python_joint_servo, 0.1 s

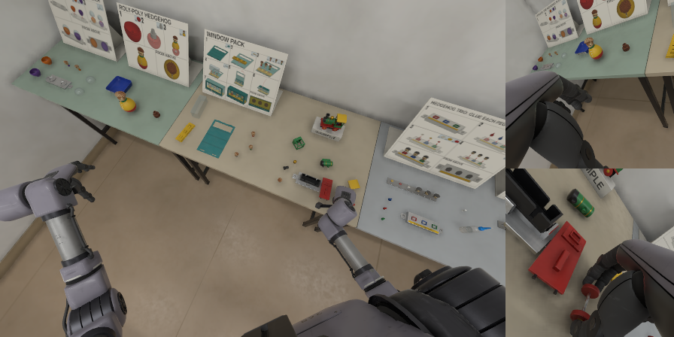R joints -29 13 98 -31 -59 61, 244 -441 18, -19 -19 -96, 71 -70 0, 44, tips 15 17 124, 23 76 125, 5 76 125, -11 40 66, -27 38 60. L joints 24 24 90 24 -77 0, 592 425 250, 0 0 -100, -100 0 0, 96, tips 15 12 123, 26 -105 124, 5 -106 125, -16 -106 122, -40 -102 103. Torso joints 595. Base. Camera 212 -20 882, 34 -13 -93, -36 -93 0
right.servo_j([-0.515, 0.226, 1.719, -0.537, -1.022, 1.067])
right.gripper.move(0.044)
right.move_thumb(0.015, 0.017, 0.124)
right.move_index(0.023, 0.076, 0.125)
right.move_middle(0.005, 0.076, 0.125)
right.move_ring(-0.011, 0.040, 0.066)
right.move_little(-0.027, 0.038, 0.060)
left.servo_j([0.419, 0.426, 1.577, 0.425, -1.349, 0.002])
left.gripper.move(0.096)
left.move_thumb(0.015, 0.012, 0.123)
left.move_index(0.026, -0.105, 0.124)
left.move_middle(0.005, -0.106, 0.125)
left.move_ring(-0.016, -0.106, 0.122)
left.move_little(-0.040, -0.102, 0.103)
torso.move(0.595)
base.move(0.000, 0.000, 0.000)

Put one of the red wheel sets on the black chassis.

right.servo_j([-0.515, 0.226, 1.717, -0.537, -1.019, 1.069])
right.gripper.move(0.026)
right.move_thumb(0.015, 0.020, 0.124)
right.move_index(0.023, 0.070, 0.125)
right.move_middle(0.005, 0.070, 0.125)
right.move_little(-0.027, 0.038, 0.059)
